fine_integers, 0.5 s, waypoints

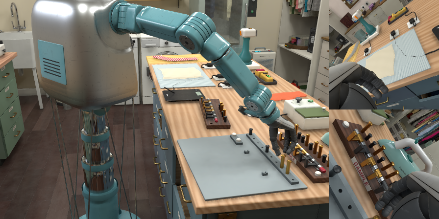R 202 -771 80, -9 -18 -98, 90 -44 0, 20, tips 14 30 124, 24 64 125, 6 64 125. L 481 320 223, 0 0 -100, -97 26 0, 60, tips 15 -9 125, 21 -84 126, 4 -85 125. Base. Camera -800 -1141 632, 69 62 -37, 67 -74 0
20169,-77129,8046,25654,15935,-2636,1973,1447,2951,12432,2352,6417,12506,646,6429,12545,48131,31991,22311,-19093,24942,-19,5985,1493,-921,12459,2103,-8357,12584,412,-8454,12513,0,0,0

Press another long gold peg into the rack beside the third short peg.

19867,-77395,6175,25653,16184,-2744,1378,1547,3401,12432,2352,6167,12507,646,6029,12545,48147,31977,22261,-19094,24940,-17,6004,1499,-896,12458,2099,-8379,12584,416,-8461,12508,-7,-15,-1
